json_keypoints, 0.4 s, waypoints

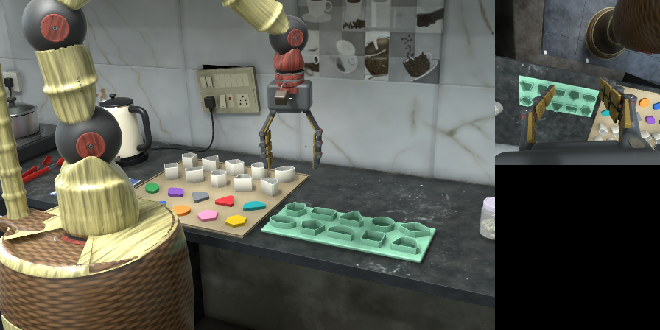R 358 -281 251, 0 0 -100, -31 95 0, 96. Camera -731 -866 709, 79 51 -35, 53 -85 -5
{"arm": {"points": [358.8, -280.7, 371.4, 376.3, -336.3, 251.6, 340.6, -226.2, 251.2]}}

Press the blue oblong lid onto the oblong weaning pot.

{"arm": {"points": [376.0, -156.0, 370.5, 400.9, -180.3, 250.5, 351.6, -131.2, 250.5]}}
